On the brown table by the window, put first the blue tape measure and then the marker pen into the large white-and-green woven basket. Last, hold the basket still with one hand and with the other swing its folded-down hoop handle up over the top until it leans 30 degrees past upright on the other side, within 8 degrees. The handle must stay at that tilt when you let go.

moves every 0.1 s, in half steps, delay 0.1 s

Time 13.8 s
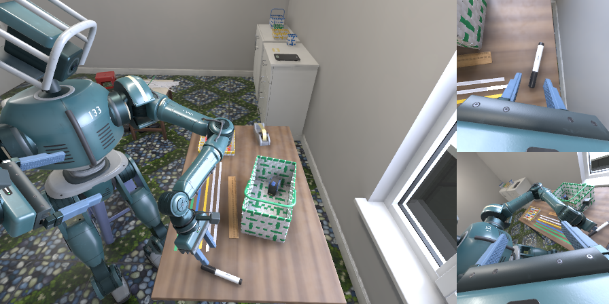C539 R428584329546535581572538442110e356624288 L488673337539591486467500406046e495615414

hold
L512524488500502500500
L522548474500504500500
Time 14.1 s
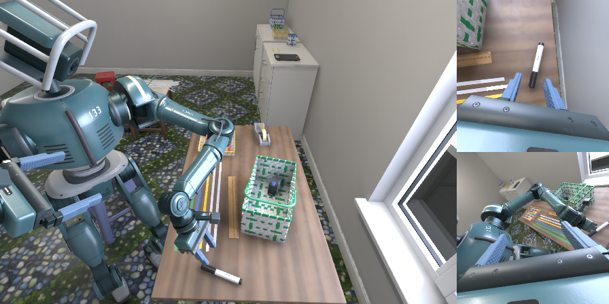C539 R428584330546535581572538442110e356624288 L488673337539591486467500406046e495615414

L524562476
L526562486500502500460
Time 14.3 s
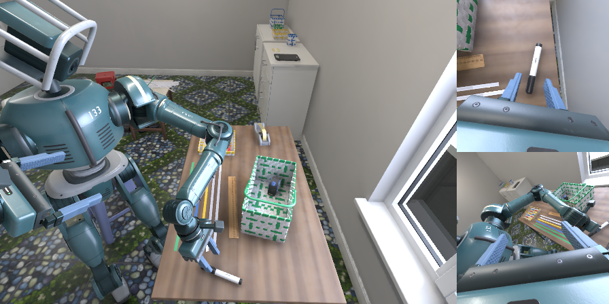C539 R428584329546536581572538442110e356624288 L491680333538591486465500406046e494617412

L524560492500500500460
L522552492500500500460
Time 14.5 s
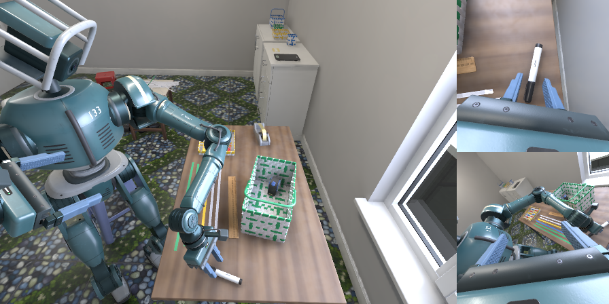C539 R428584330546536581572538442110e356624288 L494686332538591486465500406037e492620411

L512532496
L504508498
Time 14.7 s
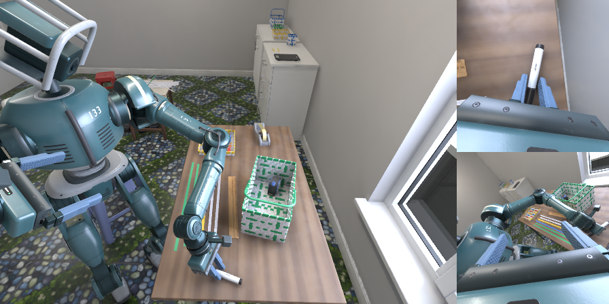C539 R428584329546536581572538442110e356624288 L496692332538591486465500406019e491623410

hold
L500500500
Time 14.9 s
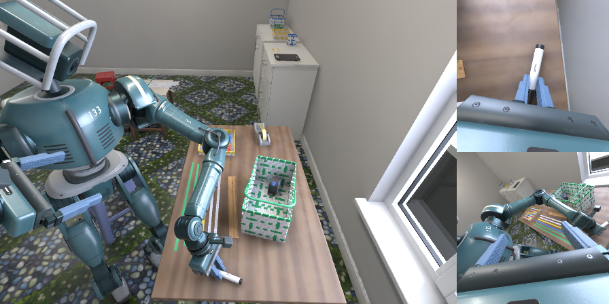C539 R428584330546536581572538442110e356624288 L497692331538591486465500406016e491623410

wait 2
L502464502
L504428506500504500500
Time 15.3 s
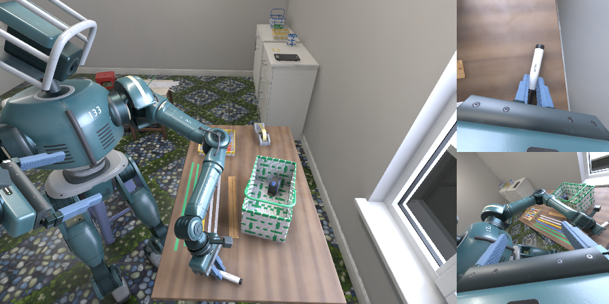C539 R428584330546535581572538442110e356624288 L497692331538591486465500406016e491623410

L516410522500512500500
L528412540502522498500
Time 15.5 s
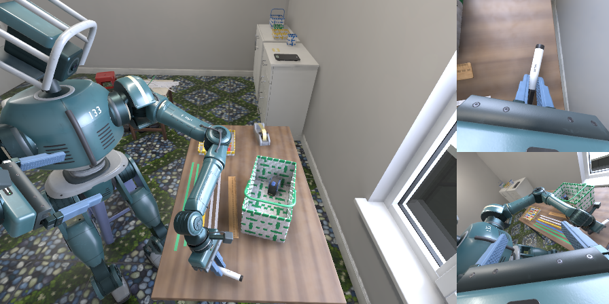C539 R428584329546535581572538442110e356624288 L497684332538591485464500407016e493620412

L538418552502530498500
L542424558502536500500
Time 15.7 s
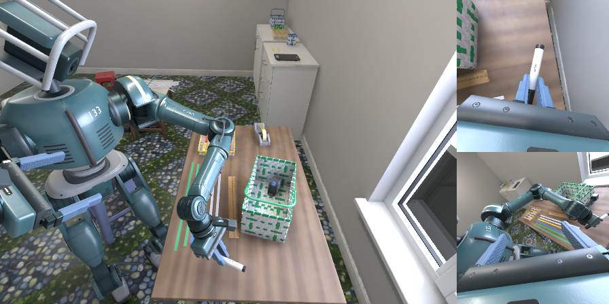C539 R428584329546535581572538442110e356624288 L500674336537591482456500410016e496615418

L544428562502538500500e519452594
L544430562502536498500
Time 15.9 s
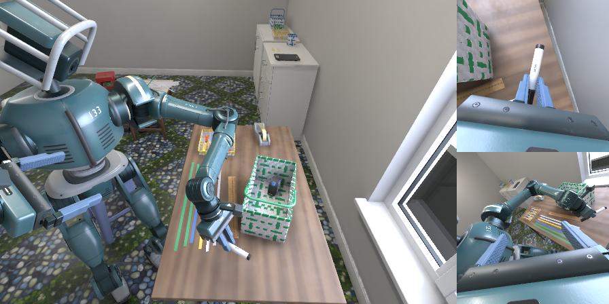C539 R428584329546535581572538442110e356624288 L504666343535591477444501417016e499610428

L544430562502536498500
L544432562502536500500
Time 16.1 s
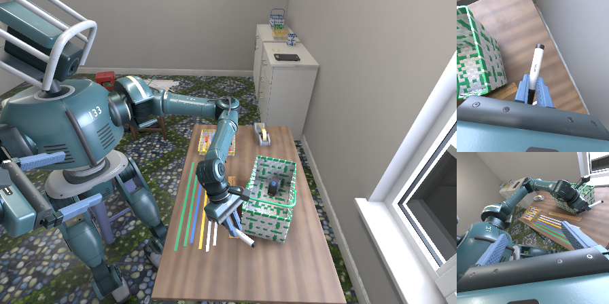C539 R428584329546535581572538442110e356624288 L509658350532591473433501426016e500605439

L544442562502538500500
L544456562502538498500
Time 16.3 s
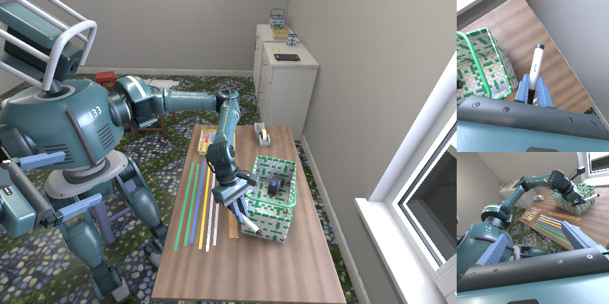C539 R428584330546535581572538442110e356624288 L514650356528591469424502435016e500602448

L544474562502536498500
L544486562502536498500
